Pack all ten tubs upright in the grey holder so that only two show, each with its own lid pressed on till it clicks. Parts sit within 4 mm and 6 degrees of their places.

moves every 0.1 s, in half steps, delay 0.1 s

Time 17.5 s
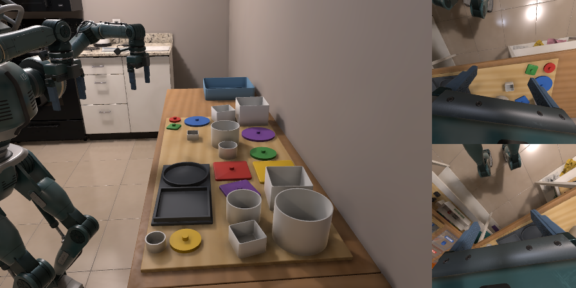C525 R386580496500600499529501596110e354537430 L421590592500600499530501595110e360540636

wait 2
L501500502500498500500
L501502506497492499500
L502502513495488498500
L502504517492484497500
L503504519491480496500
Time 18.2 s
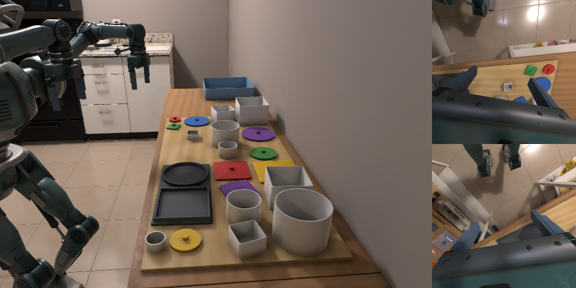C525 R386580496500600499529501596110e354537430 L421590593500600497525502597110e359542637

L504506521489476497500
L504510521487472497500e483530520
L504514521486468498500
L506516517483468498500
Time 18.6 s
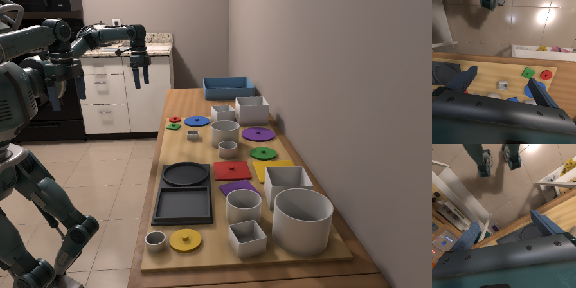C525 R386580496500600499529501596110e354537430 L422591597504599490508510599110e356548641

L508520512479466499500
L512524505479464502500
L514526497477466503500e501562515
L514528488478466505500e508568512
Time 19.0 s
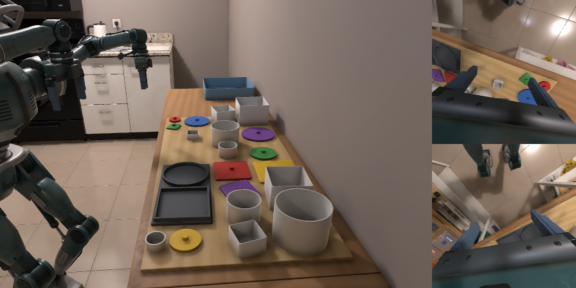C525 R386580496500600499529501596110e354537430 L423595600508597477484524596110e354559646

L517530480479468506500e514566506
L519528472479468511500e522562500
L521528467480470513500e528558493
Re501500502 L520526465485472514500e532550488
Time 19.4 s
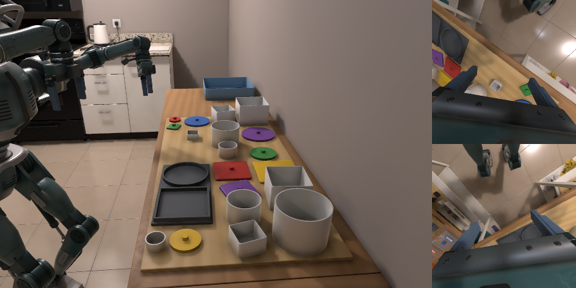C525 R386580496500600499529501596110e354537430 L427601596510593464461537584110e357572647

L519524468489472517500e536540486
L520520465492472520500e541528483
L518522469498474521500e540518482
L518516473502476521500e537510481
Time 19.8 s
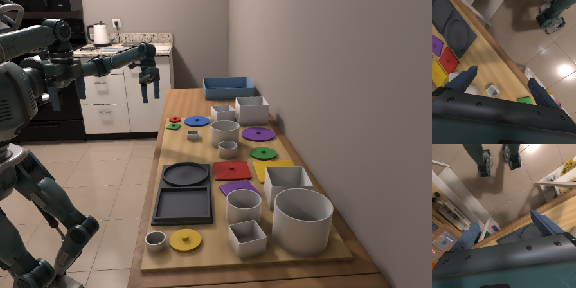C525 R386580496500600499529501596110e354537430 L431606590508590458442539572110e364581644

L517514476504476521500e540508477
L517510476507476519500e538498478
L515506477511476517500e539494475
L517500480514476515500e537486476
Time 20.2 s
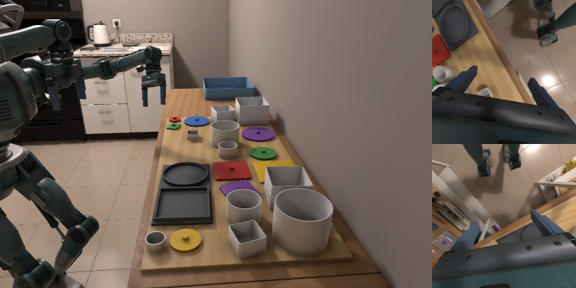C525 R386580496500600499529501596110e354537430 L435609584500592460423526559110e372583640

L516498483515476512500e534478478
Re499502498 L518494486516476510500e531474477
Re499500498 L517490489518476509500e528472476
L517486494517478507500e526470476
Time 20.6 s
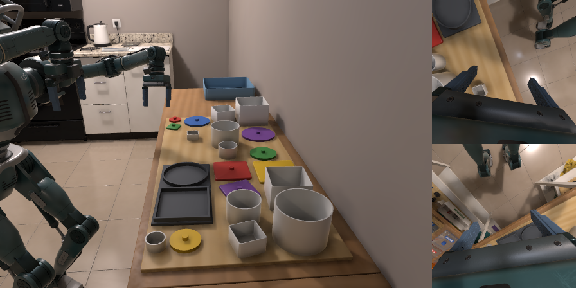C525 R386580496500600499529501596110e354537430 L438609580497595470412511546110e379579635

L515482499518478504500e519470481
L515480503519478502500e516470483
L513480504519478502500e512468485
L513480507516478501500e509468486
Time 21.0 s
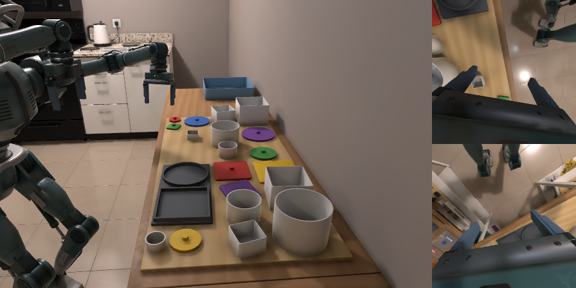C525 R386579496500600499529501596110e354537430 L442606580496598483405502532110e384572630

L514478509515480499500e507470487
L510480511514482497500e507470487
L509482509513486498500e505474488
L506484508510488497500e504480491
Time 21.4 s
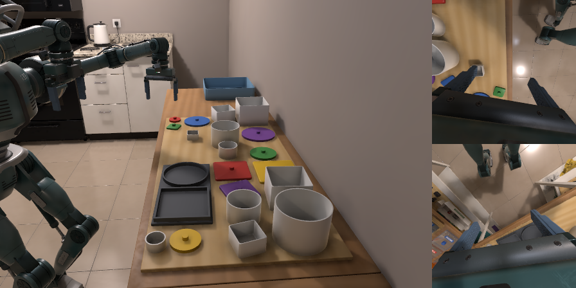C525 R386580496500600499529501596110e354537430 L444602582498600493402499518110e386566627

L505486506508490498500e500484496
L503490505505492497500e499488498
L502494504504496498500e499492498
L501498502502498499500
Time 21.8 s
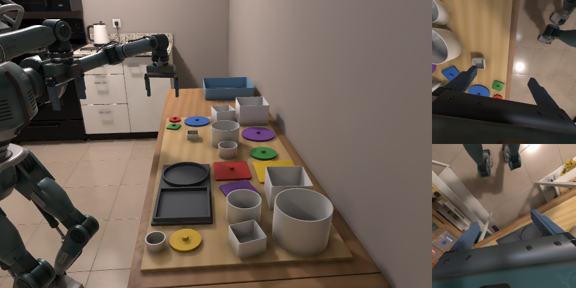C525 R386579496500600499529501596110e354537430 L445599583500600499401500511110e386562626

hold
hold
hold
B504501501
B513502503
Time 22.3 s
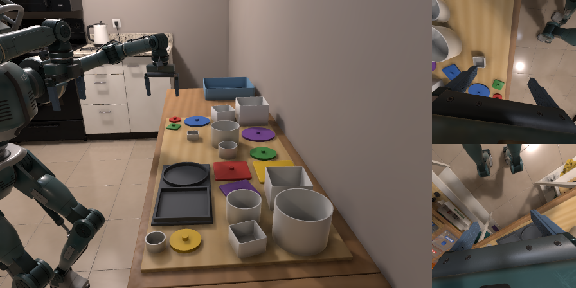C525 R386580496500600499529501596110e354537430 L445598583500600500400500510110e386562626

B524504507
B535506510
B544508512
B552510514
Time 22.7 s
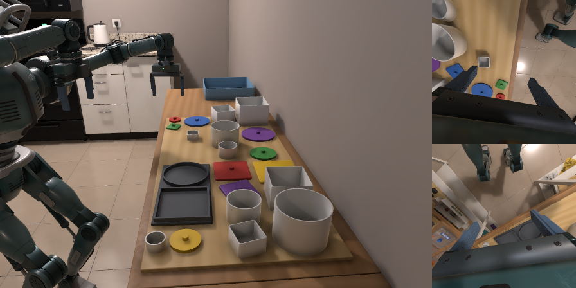C525 R395579496500600499528501596110e364537430 L453598585501600500400500508110e393562626

B559511516
L503502501 B564512518
B567513519
B568513519
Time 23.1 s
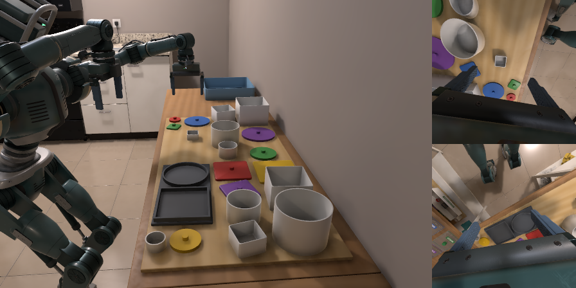C525 R421580498500600499523501597110e392537430 L474598589500600500400500503110e413562628

B569513519
B566512518
B562512517
B556511516
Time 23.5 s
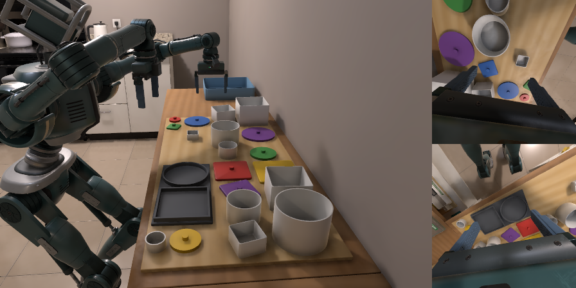C525 R451580502500600499518501598110e426537432 L499599595500600500400500498110e435562631

B550509514
B541507511
B531506508
B520504506
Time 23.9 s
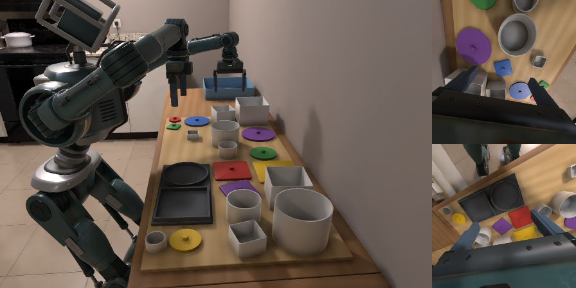C525 R473580505500600499514501599110e451537435 L518599601500600500400500494110e452562634

B509502503
hold
hold
hold
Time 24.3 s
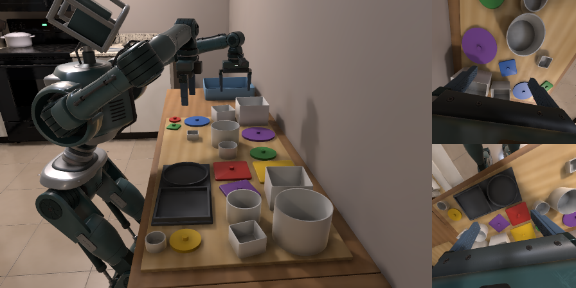C525 R479580507500600499513501599110e458537436 L522599603500600500400500493110e457562635

hold
R516508478500508500460 L504508525500500500460
R531518455500516500460 L509518552500500500460
R545528434500522500460 L514528580500500500460
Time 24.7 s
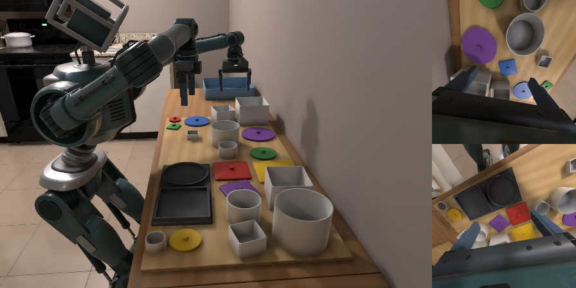C525 R479580505500600499515501599105e457537435 L522599604500600500400500493110e456562635

R553530423500526500460 L516532593
R558532416500528500460 L514534601500500500500
R561534413500530500460 L515534603501500502460
R561536413500530500460e485522458 L516534602501500502460
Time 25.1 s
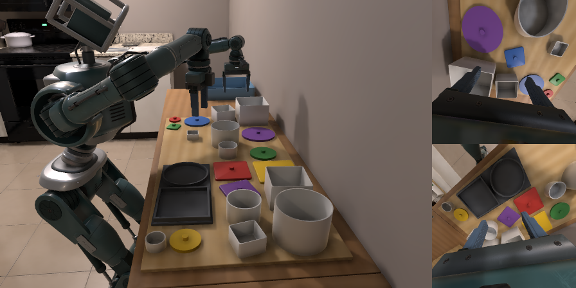C525 R490586490500600500532500595069e456543425 L525605622500600499400500493091e453566638

R561534413500530500466 L517534599500502500460
R561532413499530498500 L514534592502500499460
R561534413500530500500 L513534579502500499462
R562536410500532500500 L510534554e512504492
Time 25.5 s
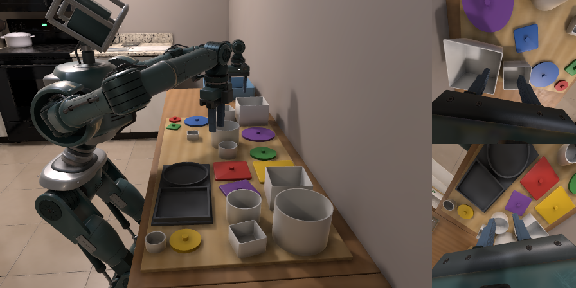C525 R503593472500600500552500586033e453548417 L528612643500600499400500493055e454568638

R563536412500532500500 L506530529e509500495
R561534413499530498500 L504516512e504502498
R560534411499530498500
R560536411499530498500
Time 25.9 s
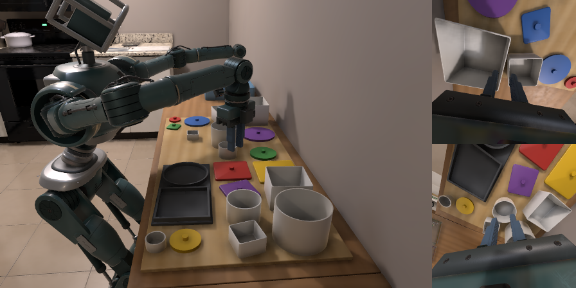C525 R514600456499600501568500573026e453554413 L529618651500600499400500493026e456569637

R561536413500530500500
R563534413500530500500
R560534415499530498500
R556536422499528498500
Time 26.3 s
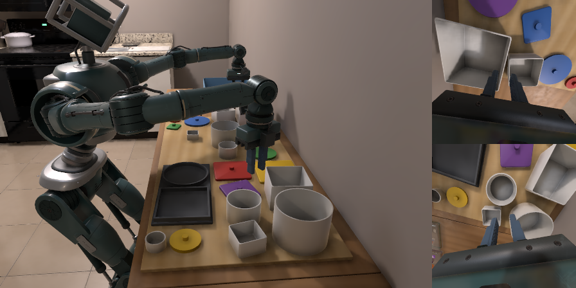C525 R529608435499600501584500555026e457559415 L529618651500600500400500493026e456569637

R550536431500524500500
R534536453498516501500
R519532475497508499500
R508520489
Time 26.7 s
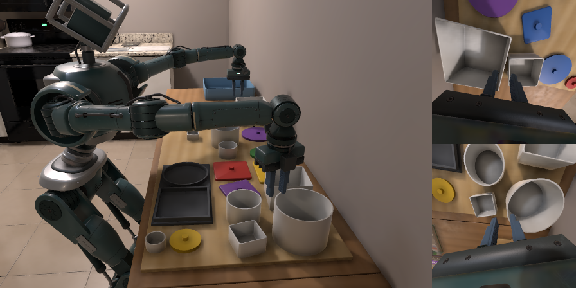C525 R538615421499600501592500539026e464566425 L530618651500600500400500493026e456569637

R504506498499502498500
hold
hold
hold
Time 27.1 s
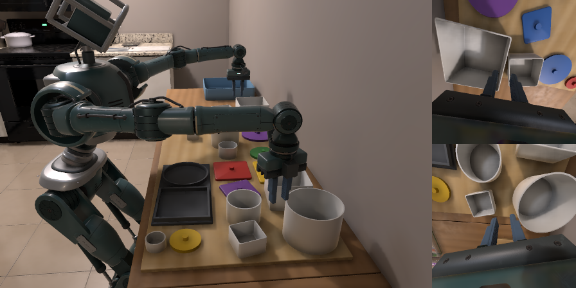C525 R539618419500600500593500538026e465567426 L529618651500600499400500493026e456569637

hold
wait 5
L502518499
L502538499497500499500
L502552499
